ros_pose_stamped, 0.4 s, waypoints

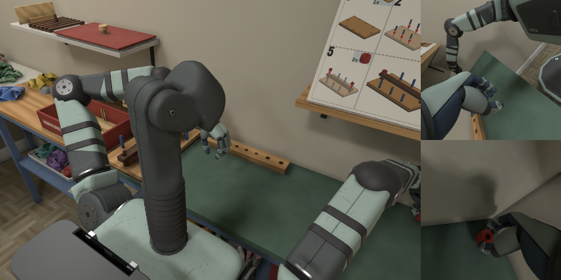R 653 -457 31, 11 0 -99, 56 -82 6, 21, tips 12 21 104, 20 55 106, 5 54 105, -8 35 48. L 368 108 195, -1 0 -100, 0 100 0, 20, tips 13 -22 105, 17 -56 105, 4 -55 105, -10 -56 102. Base. Camera -173 -231 694, 68 44 -58, 55 -83 2
right_pose: {position: {x: 0.6532, y: -0.4571, z: 0.0308}, orientation: {x: 0.954, y: 0.296, z: 0.052, w: 0.018}}
right_gripper: {position: 0.0208}
right_thumb: {thumb_x: 0.0123, thumb_y: 0.0212, thumb_z: 0.1044}
right_index: {index_x: 0.0203, index_y: 0.0550, index_z: 0.1056}
right_middle: {middle_x: 0.0051, middle_y: 0.0541, middle_z: 0.1054}
right_ring: {ring_x: -0.0085, ring_y: 0.0355, ring_z: 0.0478}
left_pose: {position: {x: 0.3675, y: 0.1078, z: 0.1947}, orientation: {x: -0.002, y: -1.000, z: 0.002, w: 0.003}}
left_gripper: {position: 0.0204}
left_thumb: {thumb_x: 0.0130, thumb_y: -0.0224, thumb_z: 0.1050}
left_index: {index_x: 0.0172, index_y: -0.0555, index_z: 0.1052}
left_middle: {middle_x: 0.0035, middle_y: -0.0553, middle_z: 0.1053}
left_ring: {ring_x: -0.0103, ring_y: -0.0558, ring_z: 0.1024}
base: {forward: 0.0000, left: 0.0000, turn_left: 0.000}

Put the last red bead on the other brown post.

right_pose: {position: {x: 0.5569, y: -0.3784, z: 0.0495}, orientation: {x: 0.856, y: 0.514, z: 0.042, w: 0.041}}
right_gripper: {position: 0.0058}
right_thumb: {thumb_x: 0.0146, thumb_y: 0.0434, thumb_z: 0.0969}
right_index: {index_x: 0.0184, index_y: 0.0419, index_z: 0.1015}
right_middle: {middle_x: 0.0048, middle_y: 0.0432, middle_z: 0.1010}
right_ring: {ring_x: -0.0084, ring_y: 0.0351, ring_z: 0.0480}
left_pose: {position: {x: 0.3673, y: 0.1081, z: 0.1948}, orientation: {x: -0.002, y: -1.000, z: 0.002, w: 0.003}}
left_gripper: {position: 0.0203}
left_thumb: {thumb_x: 0.0129, thumb_y: -0.0224, thumb_z: 0.1047}
left_index: {index_x: 0.0173, index_y: -0.0556, index_z: 0.1056}
left_middle: {middle_x: 0.0035, middle_y: -0.0552, middle_z: 0.1053}
left_ring: {ring_x: -0.0100, ring_y: -0.0560, ring_z: 0.1023}
base: {forward: 0.0000, left: 0.0002, turn_left: 0.000}
